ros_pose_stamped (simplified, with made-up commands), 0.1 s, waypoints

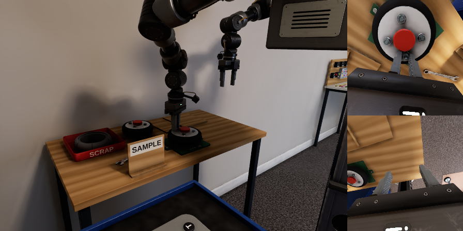R 440 -300 1066, 0 0 -100, -26 -96 0, 70. L 500 56 913, -1 0 -100, -18 98 0, 19. Base. Camera -46 770 1255, 59 -75 -30, -79 -62 1
right_pose: {position: {x: 0.4399, y: -0.2997, z: 1.0664}, orientation: {x: 0.991, y: -0.133, z: 0.000, w: 0.000}}
right_gripper: {position: 0.0701}
left_pose: {position: {x: 0.5004, y: 0.0557, z: 0.9133}, orientation: {x: 0.090, y: -0.996, z: 0.000, w: 0.003}}
left_gripper: {position: 0.0186}
base: {forward: 0.0000, left: 0.0000, turn_left: 0.000}

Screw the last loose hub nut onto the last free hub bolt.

right_pose: {position: {x: 0.4400, y: -0.2995, z: 1.0665}, orientation: {x: 0.991, y: -0.134, z: 0.004, w: 0.001}}
left_pose: {position: {x: 0.5001, y: 0.0578, z: 0.9131}, orientation: {x: 0.444, y: -0.896, z: 0.001, w: 0.002}}
base: {forward: 0.0000, left: 0.0000, turn_left: -0.001}
